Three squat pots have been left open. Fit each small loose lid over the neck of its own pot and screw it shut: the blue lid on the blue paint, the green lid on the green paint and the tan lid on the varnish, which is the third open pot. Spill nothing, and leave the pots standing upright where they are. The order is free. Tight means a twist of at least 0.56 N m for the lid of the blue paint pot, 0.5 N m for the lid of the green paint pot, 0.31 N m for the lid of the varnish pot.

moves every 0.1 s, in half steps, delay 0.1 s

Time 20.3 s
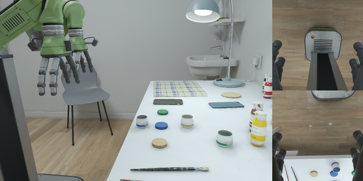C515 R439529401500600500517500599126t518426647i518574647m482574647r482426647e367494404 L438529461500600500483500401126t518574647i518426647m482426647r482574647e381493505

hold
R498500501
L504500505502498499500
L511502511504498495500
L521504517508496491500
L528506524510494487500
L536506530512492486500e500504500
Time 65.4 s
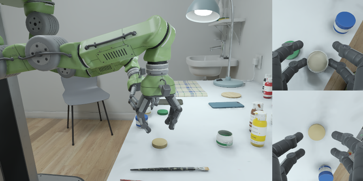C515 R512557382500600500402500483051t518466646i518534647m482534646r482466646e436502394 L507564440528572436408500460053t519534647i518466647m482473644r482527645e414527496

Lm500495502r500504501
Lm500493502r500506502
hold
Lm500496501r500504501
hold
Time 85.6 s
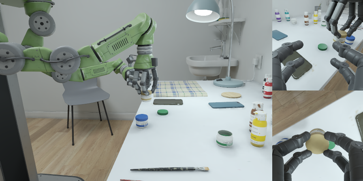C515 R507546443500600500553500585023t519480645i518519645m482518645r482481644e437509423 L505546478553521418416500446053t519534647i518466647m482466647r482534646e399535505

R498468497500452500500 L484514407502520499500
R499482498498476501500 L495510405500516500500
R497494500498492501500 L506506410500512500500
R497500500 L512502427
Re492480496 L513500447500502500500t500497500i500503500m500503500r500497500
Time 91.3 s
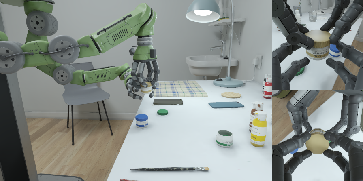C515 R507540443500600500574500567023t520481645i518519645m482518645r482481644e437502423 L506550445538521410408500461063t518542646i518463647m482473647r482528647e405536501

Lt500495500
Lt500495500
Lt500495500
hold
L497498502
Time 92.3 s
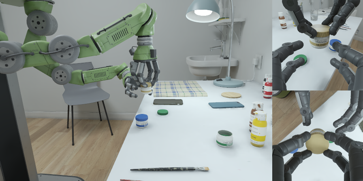C515 R507540443499600500574500567023t520481645i518519645m482518645r482481644e437502423 L503550455540521411409500459052t518534646i518466647m482466647r482534646e401536503

R499534498500524497500e497526500 L521478603500478500500
R498552497502534499500e493538498 L525478582500480500500e506494508
R498562497500536500500 L518484557500486500500
R498568497500528500500 L507492530500492500500
R497566500499516498500
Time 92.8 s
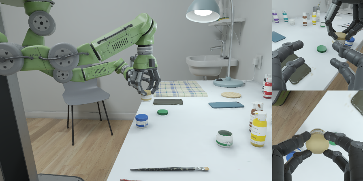C515 R507550443500600500587500549023t520481645i518519645m482518645r482481644e436509423 L508546479554521418416499445052t518534646i518466647m482466647r482534646e401535506

R497554500
R497538500502502499500
R497524500
R498516497t499520491i501469485m501470485r501530486
R498508497t500507498i500489497m500489497r500511497 L499498498
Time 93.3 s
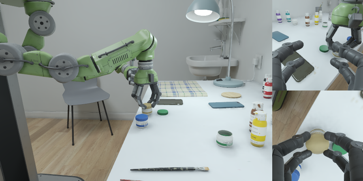C515 R507563443500600500591500542023t520481645i518519645m482518645r482481644e435517422 L508545480555521419417500444052t518534646i518466647m482466647r482534646e401535506

Rt500499500i500500501m500501500r500500501
Rt500499500i500501500m500501500r500499500
Rt499498500m500501500r500499500
Rt499498500i500501499m500501500r500499500
Rt499494500i500506500m500507500r500494500
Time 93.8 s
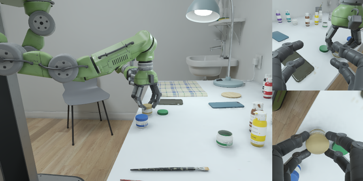C515 R507563443500600500591500542028t520478645i518522646m482521645r482478645e435518422 L508545480555521419417500444052t518534646i518466647m482466647r482534646e401535506

Rt499491501i500509501m500510501r500491501
Rt499491501i500510501m500511501r500491501
Rt499496501i500505501m500506501r500495501
Rm500502501r500498501
Ri500499500
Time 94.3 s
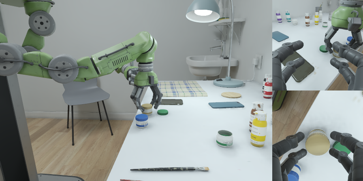C515 R507564443500600500591500542047t518469646i518532646m482532646r482469646e434518422 L508545480555521419417500444052t518534646i518466647m482466647r482534646e401535506

Rm500499500
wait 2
R497470500t500497500i500503500m500503500r500497500 L497500482508502504500t500503500i500497500m500496500r500504500
R499444496499494498500 L496502465514504509500
R513434477495466494500 L495502448520508513500t500503500i500497500r500503500
R523448457491436489500 L495504438525510516500
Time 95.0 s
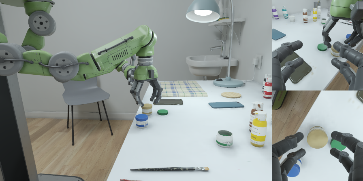C515 R508557442501600500589499546050t518467646i518533646m482533647r482467646e435515422 L508546476552528420416500446057t518536646i518464647m482463647r482537646e401534505

R531468446487418487500 L496506432528510517500
R535488440485412487500 L495506431529508515500
R538496441480410487500 L493506432529508515500
R535498440479408489500 L495506434529510515500
R535498440474408489500 L495506434528510514500
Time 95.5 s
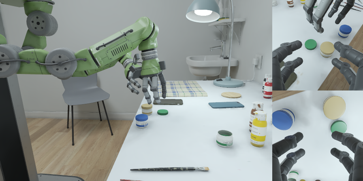C515 R517552428515599492533502594051t518466646i518534646m482534647r482466646e435512418 L507549459540554426412500453058t518537646i518463647m482463647r482537646e405530502

R536498442471410489500 L495504434527510515500
R536498442468412492500 L494504446521508511500
R536498442467412493500 L496502462516506508500
R535496440464412495500e496498478 L497500482
R535498440461414495500 L498496494
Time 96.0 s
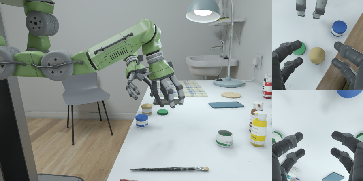C515 R528552412531594485456528585051t518466646i518534646m482534647r482466646e435514413 L506551445528571436409500459058t518537646i518463647m482463647r482537646e413525497

R533498442458416497500
R535502443456418498500
R536498442453418498500
R536500442449420499500
R535498440446422501500
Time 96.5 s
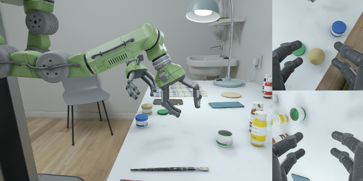C515 R538551397546586479415549516051t518466646i518534646m482534647r482466646e434514407 L506551445528571436409500459058t518537646i518463647m482463647r482537646e413523497

R536498442444424503500 L497498500502500499500
R536498442442426504500
R536498442441428505500
R535498440436430506500
R533500444438434507500
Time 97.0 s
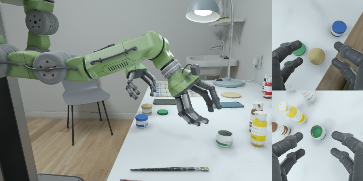C515 R549551381559576472429532437051t518466646i518534646m482534647r482466646e435514402 L506551445529572437409500459058t518537646i518463647m482463647r482537646e413523497

R527500457449448506500
R518498468462464504500
R508500484480480500500
hold
hold
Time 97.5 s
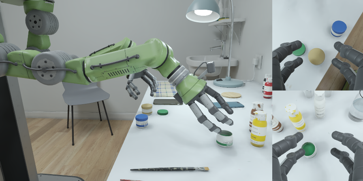C515 R555551372566568470456503410051t518466646i518534646m482534647r482466646e436514398 L506551445529572436409500459058t518537646i518463647m482463647r482537646e413523497

R497496500500502500500
hold
hold
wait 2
R497498502
hold
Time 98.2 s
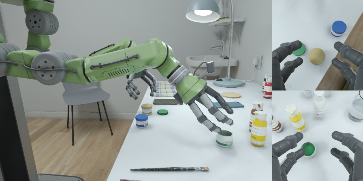C515 R555551372566568469455503411051t518466646i518534646m482534647r482466646e436514398 L506551445529572436409500459058t518537646i518463647m482463647r482537646e413523497

hold
hold
L501514494
L505530486
R498498501 L507546482
L508550481500500500500
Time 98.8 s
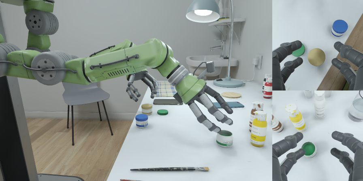C515 R554551373566568469455503411051t518466646i518534646m482534647r482466646e436514398 L506554444528572436409500459058t518537646i518463647m482463647r482537646e414524497

L506544485
L503530490
L499516496
hold
hold
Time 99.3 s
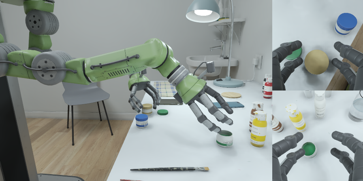C515 R555551373566568469455503411051t518466646i518534646m482534647r482466646e436514398 L508564441528572436409500459058t518537646i518463647m482463647r482537646e415527496

L497498500t500497500i500503500m500503500r500497500
Lt500492500i500509500m500508500r500492500
Lt500488500i500512500m500512500r500488500
Lt500489500i500512500m500512500r500488500
Lt500496499i500507498m500507499r500493499
Lt500499500i500502500m500501500r500499500
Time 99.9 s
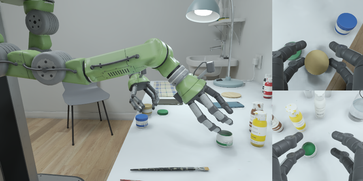C515 R555551373566568469455503411051t518466646i518534646m482534647r482466646e436514398 L508564440528572436409500459037t518526646i518473647m482472647r482527647e415527495

Lt500498500i500504499m500505499r500496499
Lt500490498i500513497m500515496r500485496
Lt500484495i500523492m500525492r500475492
Lt500484494i500523491m500528490r500472490
Lt500506502i500490503m500503500r500498500
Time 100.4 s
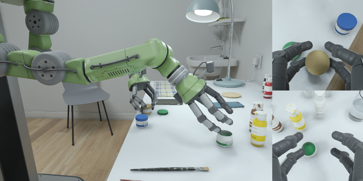C515 R555551373566568469455503411051t518466646i518534646m482534647r482466646e436514398 L508564440528572436409500459014t518517644i518487643m482475647r482525646e415527495

hold
Lm500504500r500497500
hold
Lm500506499r500495500
Lr500494500
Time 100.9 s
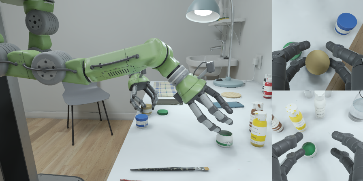C515 R554551373566568469455503411051t518466646i518534646m482534647r482466646e436514398 L508563441528572436409500459029t518522646i518478646m482474647r482526647e415527496

Lm500507498r500494499
L497488500r500493498
L500470500m500508498r500493498e507498500
L508454491500498500500m500508498r500492498
L525450476500494500500m500509498r500491498
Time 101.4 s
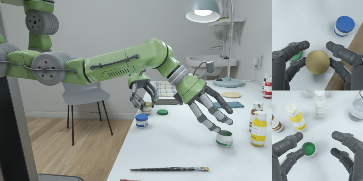C515 R555551373566568469455503411051t518466646i518534646m482534647r482466646e436514398 L508560440528572436409500459029t518522646i518477646m482474647r482526647e415527495

L540460460500488500500
L551480451500486500500m500510497
L556494445500484500500r500490497
L557498443499482498500m500511497
L557498443499482498500r500489497
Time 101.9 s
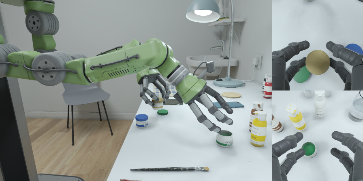C515 R555551373566568469455503411051t518466646i518534646m482534647r482466646e436514398 L521554429535572440414499449029t518522646i518477646m482474647r482526647e425522490

L557496446500484497500m500512497r500489497
L559496445500482497500r500488497
L557498443500482500500m500513497
L553508447500484500500r500487496
L546524455500486497500
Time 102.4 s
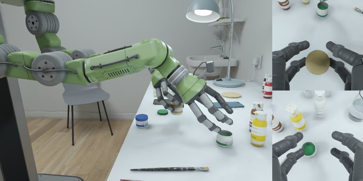C515 R555551373566568469455503411051t518466646i518534646m482534647r482466646e436514398 L536554414543572446422499437029t518522646i518477646m482475647r482526647e437516480

L531538468500490497500m500514496r500486496
L515538486
L502532499m500515496r500486496
L497522502r500485496
L497512502m500516495
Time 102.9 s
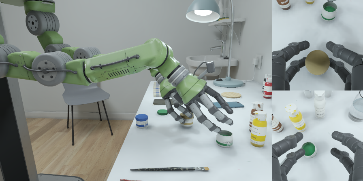C515 R555551373566568469455503411051t518466646i518534646m482534647r482466646e436514398 L542562408546572449426500433029t518522646i518477646m482474647r482525647e443514474

L498504501
Lm500517495r500484495
hold
Lm500517495r500483495
hold
Lm500518494
L498500504r500482495
Lm500519494
hold
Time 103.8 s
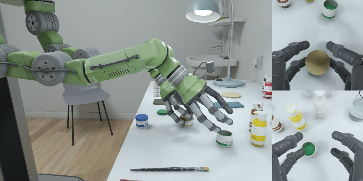C515 R554551373566568469455503411051t518466646i518534646m482534647r482466646e436514398 L542564409547572449426500433029t518522646i518477646m482475647r482525647e443515474

Lm500519494r500481494
Lm500520494
Lt500504500i500496500m500516494r500484494
Lt500510500i500491500m500510496r500490496
Lt500512500i500488500m500506496r500495496
Li500491500m500504497r500496497
Lm500502498r500498498
Lm500501499r500499499
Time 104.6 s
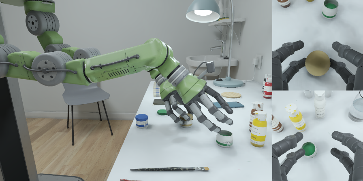C515 R555551373566568469455503411051t518466646i518534646m482534647r482466646e436514398 L542564409547572449426500433052t518534646i518466646m482474645r482526645e443515474

Lm500499499r500501500
Lm500498500r500502500
L498498501m500496500r500503501
Lm500495501r500505501
Lm500494502r500506502
Lm500495502r500505501
